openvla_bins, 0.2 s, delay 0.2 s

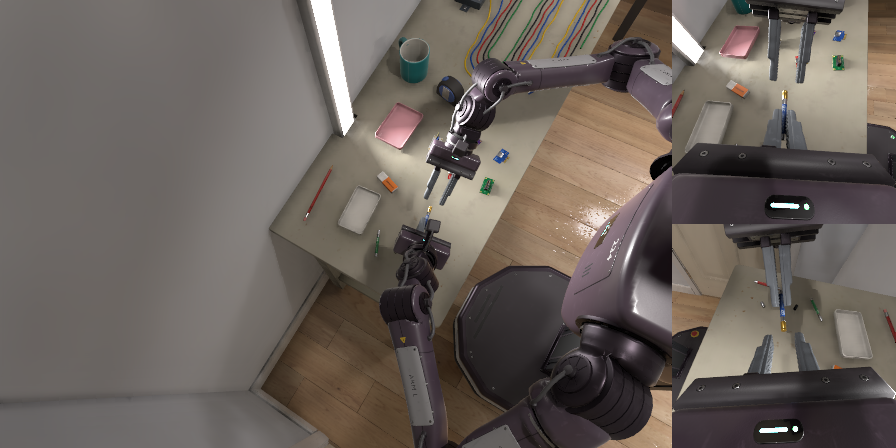R 232 -64 1101, -32 84 44, -93 -37 4, 28. L 206 1 1082, 23 -50 83, 93 37 -4, 6. Camera 1145, -14 -32 -94

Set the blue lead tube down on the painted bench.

124 136 126 128 128 126 65 128 128 128 128 128 128 0
